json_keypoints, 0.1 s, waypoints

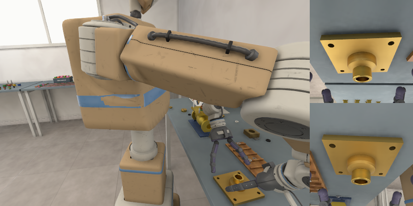R 391 -148 65, -23 57 -79, -93 -37 0, 126, tips 0 -74 146, 0 74 146. L 357 -63 64, 23 -57 -79, 93 37 0, 126, tips 0 75 146, 0 -74 147. Base. Camera 164 -581 504, -16 93 -34, 99 15 -5
{"right": {"points": [418.6, -216.4, 159.7, 459.1, -120.7, 65.1, 323.5, -175.0, 64.9], "thumb": [0.0, -74.5, 145.9], "index": [0.0, 73.8, 146.4]}, "left": {"points": [329.5, 5.9, 158.8, 424.4, -35.9, 64.1, 288.7, -90.1, 64.7], "thumb": [0.0, 75.0, 146.3], "index": [0.0, -73.8, 146.9]}, "base": [0.0, 0.0, 0.000]}

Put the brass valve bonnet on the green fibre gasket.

{"right": {"points": [418.9, -216.3, 134.1, 459.3, -121.2, 38.9, 323.4, -174.9, 39.7], "thumb": [0.0, -74.1, 145.5], "index": [0.0, 73.7, 146.4]}, "left": {"points": [329.8, 5.3, 134.7, 424.5, -36.2, 39.5, 288.6, -89.8, 39.9], "thumb": [0.0, 73.8, 146.8]}, "base": [0.0, -0.1, 0.000]}
